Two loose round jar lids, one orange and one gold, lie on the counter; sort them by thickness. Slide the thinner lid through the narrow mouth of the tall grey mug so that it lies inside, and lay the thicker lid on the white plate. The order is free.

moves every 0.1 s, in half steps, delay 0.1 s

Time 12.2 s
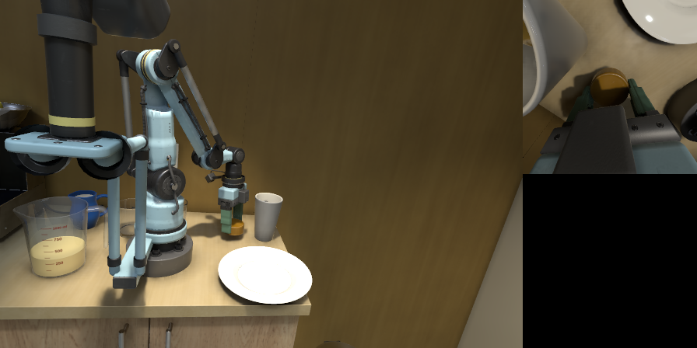C515 R491598452508600497464499407065

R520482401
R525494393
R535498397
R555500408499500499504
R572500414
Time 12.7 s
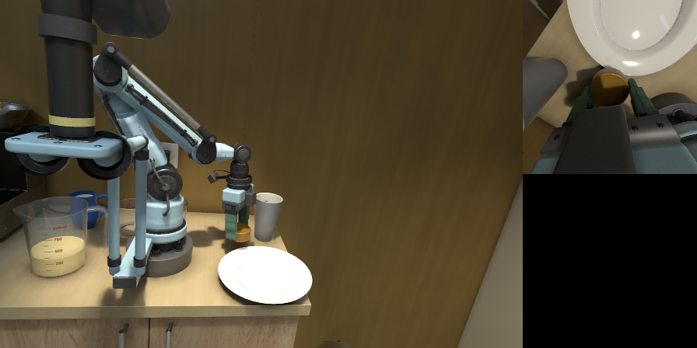C515 R496593430507600497464500407065

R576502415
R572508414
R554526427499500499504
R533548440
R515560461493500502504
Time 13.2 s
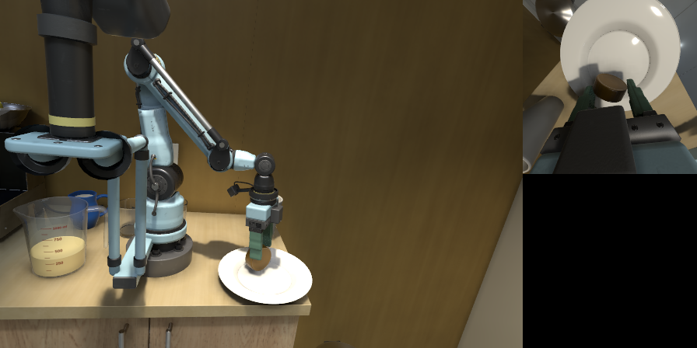C515 R513594410509600500464503407062

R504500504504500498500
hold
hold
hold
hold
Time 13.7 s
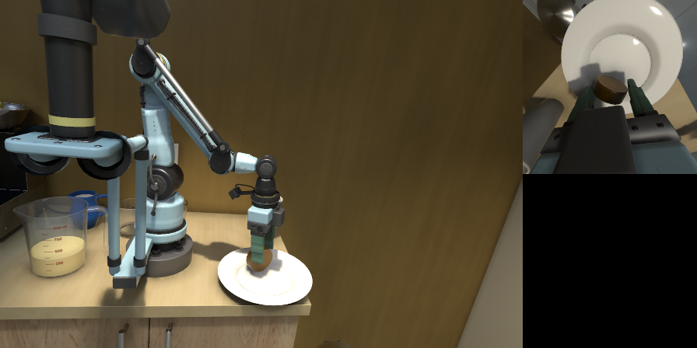C515 R513594410509600501464504407063

R500500500500500500525
hold
hold
hold
hold
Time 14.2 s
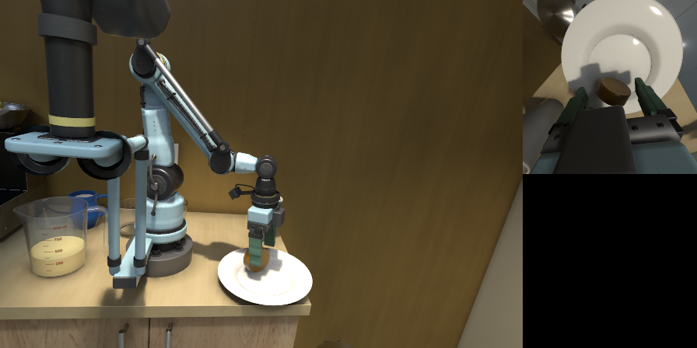C515 R513594410509600501464504407088

hold
hold
hold
hold
hold
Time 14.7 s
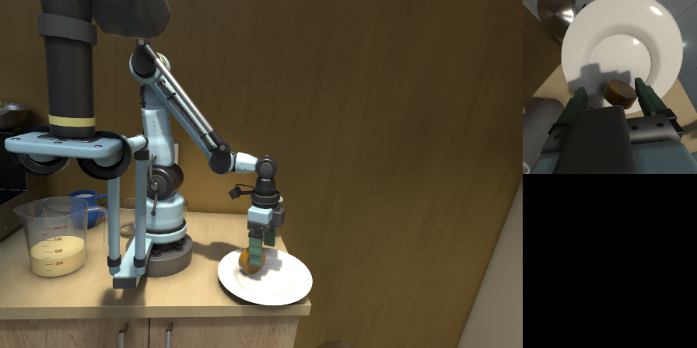C515 R513594410509600501464504407088

hold
hold
hold
hold
R500500494497506506500
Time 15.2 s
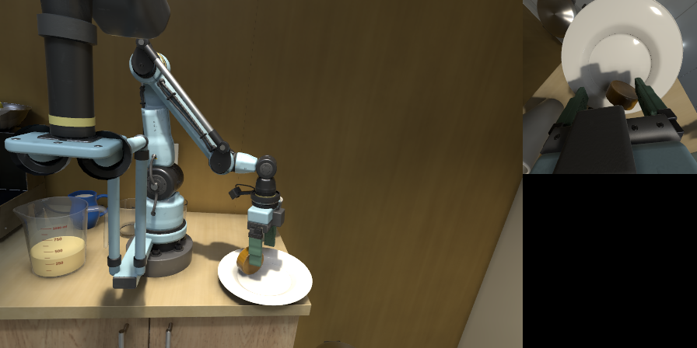C515 R513594410509600501464504407088

R501502487495514511500
R501502482499524516500
R501504479506530517500
R501504476510534518500
R501504476512534517500
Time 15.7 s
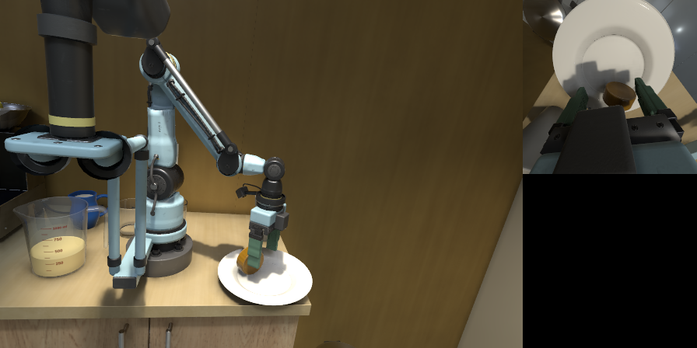C515 R513594407500600500451500413088

R498502476510534515500
R497502477513532515500
R493506487515530517500
R487510499519526518500
R479514513522520521500
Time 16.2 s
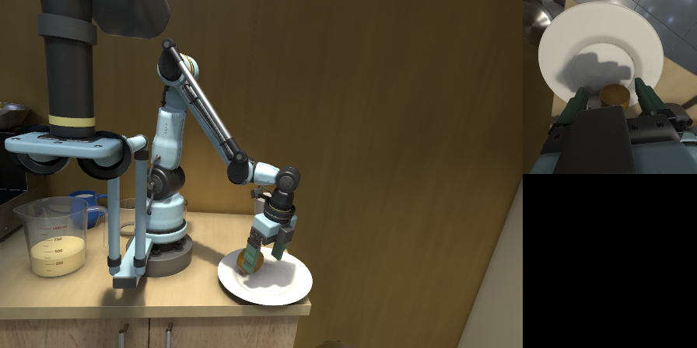C515 R513595402487598513429500430088

R476516522526516522500
R476516525524512521500
R479512522520510517500
R486506512513506510500
R494502506
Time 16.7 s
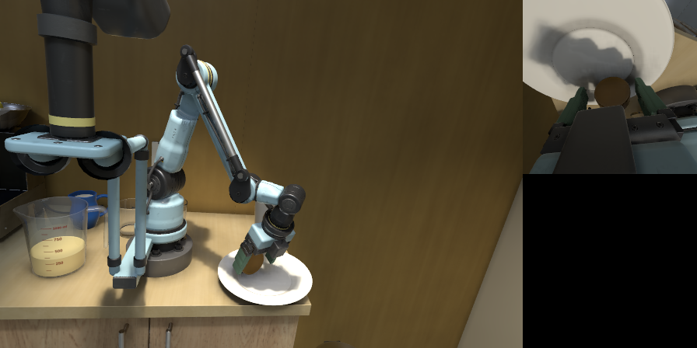C515 R507599406474590534420499441088

hold
R500500500500498500469
hold
hold
hold
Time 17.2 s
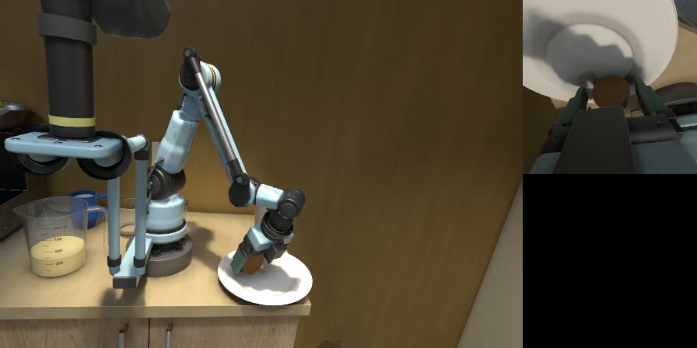C515 R507599407473589537419500441088

hold
hold
hold
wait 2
R500500500500500500490
hold
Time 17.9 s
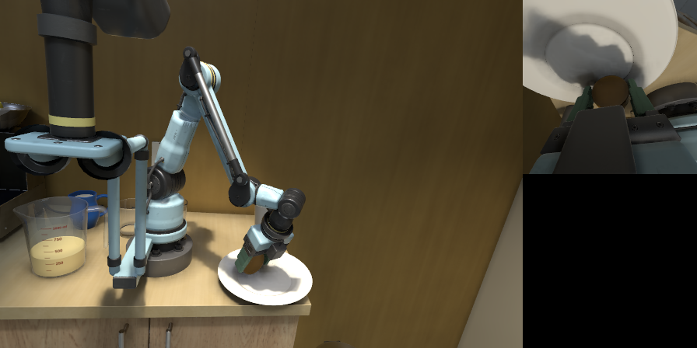C515 R507599407473589537419500441064

hold
hold
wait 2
R506494497491500495507
R514488494484500488500
R520486491476500482500
